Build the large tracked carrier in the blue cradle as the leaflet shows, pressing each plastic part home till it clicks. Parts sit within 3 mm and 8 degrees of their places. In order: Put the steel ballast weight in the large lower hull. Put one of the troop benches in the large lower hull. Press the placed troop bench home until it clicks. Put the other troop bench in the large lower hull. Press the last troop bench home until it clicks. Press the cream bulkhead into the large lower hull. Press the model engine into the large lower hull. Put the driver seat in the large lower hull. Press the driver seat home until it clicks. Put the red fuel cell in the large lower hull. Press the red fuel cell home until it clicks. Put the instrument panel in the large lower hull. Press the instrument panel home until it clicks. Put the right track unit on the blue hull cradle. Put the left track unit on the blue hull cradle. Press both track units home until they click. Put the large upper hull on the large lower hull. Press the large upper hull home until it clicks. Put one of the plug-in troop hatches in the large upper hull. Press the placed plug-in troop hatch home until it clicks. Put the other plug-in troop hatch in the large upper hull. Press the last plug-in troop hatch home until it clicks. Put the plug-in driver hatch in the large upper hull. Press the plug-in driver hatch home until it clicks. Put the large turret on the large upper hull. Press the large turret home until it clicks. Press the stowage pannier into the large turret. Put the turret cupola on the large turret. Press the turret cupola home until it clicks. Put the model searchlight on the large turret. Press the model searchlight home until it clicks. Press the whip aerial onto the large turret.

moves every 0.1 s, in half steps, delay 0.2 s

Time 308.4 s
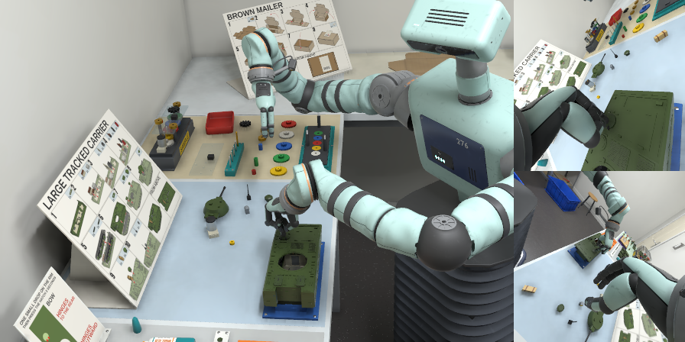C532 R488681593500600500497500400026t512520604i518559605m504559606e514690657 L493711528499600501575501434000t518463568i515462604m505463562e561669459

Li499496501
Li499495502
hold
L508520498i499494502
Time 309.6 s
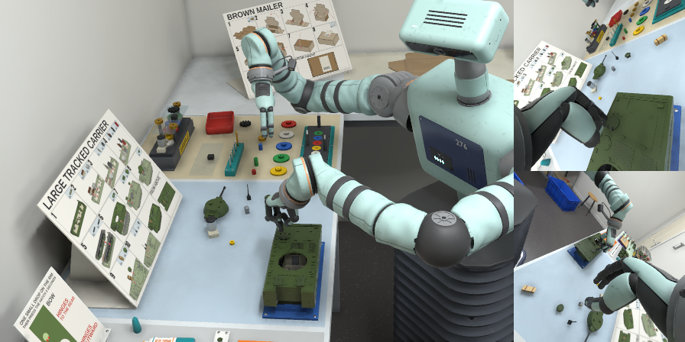C532 R488681593500600500497500400026t512520604i518559605m504559606e514690657 L493707528500600500575500434000t518463568i514456606m505463562e561666458

hold
hold
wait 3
R505498492500508500500t500494500i500506500m500506499 L511490491
R508498486500516500500t500488500i500511500m500511499 L523482480500498500500
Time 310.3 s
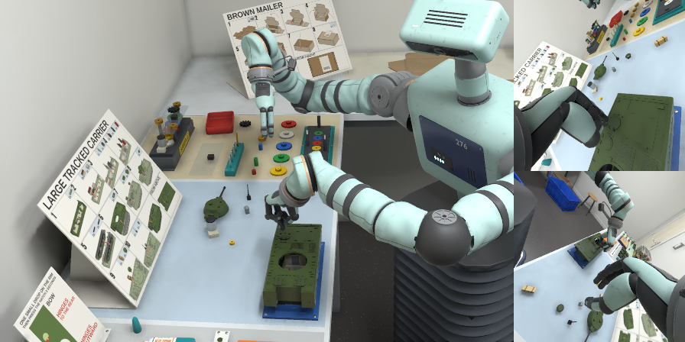C532 R488681593500600500497500400026t512520604i518559605m504559606e514690657 L493707528500600500575500434000t518463568i515459605m505463562e561665458

R513496478500526500500t500483500i500516500m500516500 L537480464
R515496470500536500500t500481500i500517500m500518500 L549478450500496500500
R518496464500544500500t500482499i500515500m500518500e493492497 L561478438500494500500
R519496461498548501500t500488500i500511500 L570478430499494498500
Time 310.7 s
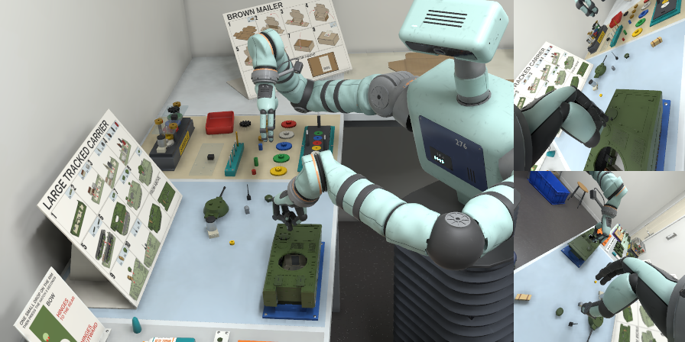C532 R489681589500600500481500402052t512507604i518572605m504572605e514690657 L499704522500600500576500435000t518463568i515459605m505463562e564664454

R516498465498544501500 L573478427501494497500
R515498470500538500500i500502500 L573478427
R511496479500528500500 L574478428499496498500
R508498486498518501500 L573478427499494498500
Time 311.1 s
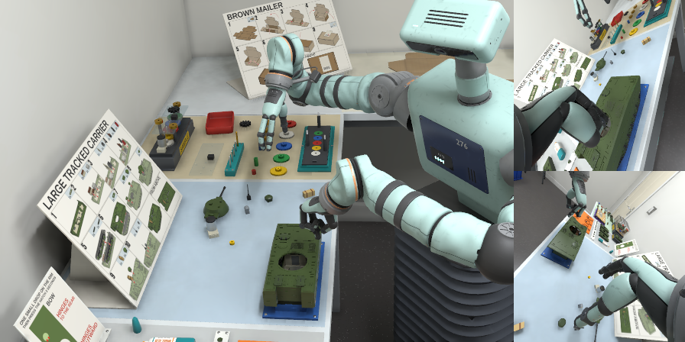C532 R492681581500600500450500414080t512492604i518586605m504587605e513685658 L513699507499600500579501439000t518463568i515459605m505463562e579660440

R506498494498508501500 L573478427501494497500
L573478427501494497500
L574478428499494498500
L573476427500494500500
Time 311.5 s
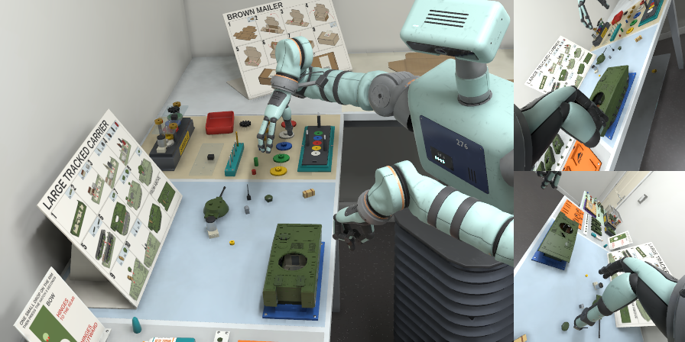C532 R494681579500600500440499420080t512493604i518586605m504587605e512679658 L527695493499600500581500442000t518463568i515459605m505463562e600656430

L573476427500494500500
L573478427499494498500
L573478427501496497500
L571476428501496497500
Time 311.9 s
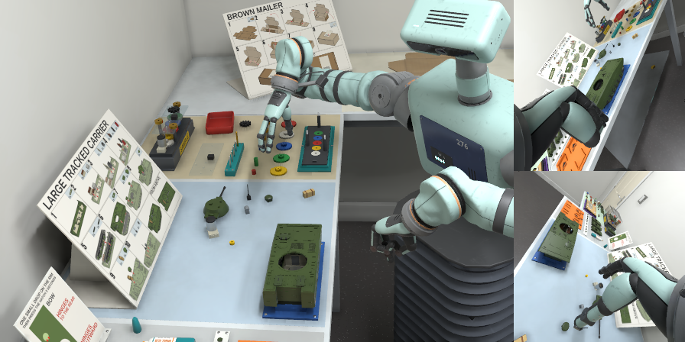C532 R494681579500600499440499420080t512493604i518586605m504587605e512679658 L545690475499600500584501446000t518463568i515459605m505463562e626651428

L571476428499494498500
L571476428499494498500
L569478431500494500500
L563480437500496500500e557478541
